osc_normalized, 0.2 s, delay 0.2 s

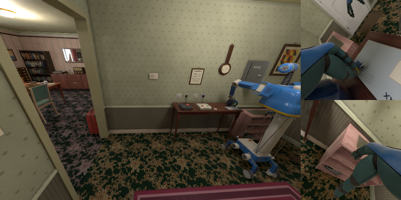R 212 -302 -28, -1 -4 -100, 98 -19 0, 96, tips 15 -12 123, 21 106 124, 4 106 125. L 516 62 29, 6 -3 -100, 23 97 -2, 2, tips 14 -36 124, 21 -55 125, 4 -52 124. Base. Camera -1098 1751 838, 92 -6 -40, -5 -100 3

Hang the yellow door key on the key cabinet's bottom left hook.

[0.000, 0.000, 0.000, 0.000, 0.000, 0.000, -1.00, 0.000, 0.000, 0.000, 0.000, 0.000, 0.000, 0.000, 0.000, 0.000, 0.000, -0.001, 0.080, 0.000, 0.000, 0.000, 0.99, 0.000, 0.000, 0.000, 0.000, 0.000, 0.000, 0.000, 0.000, 0.000, 0.000, 0.000, 0.000]
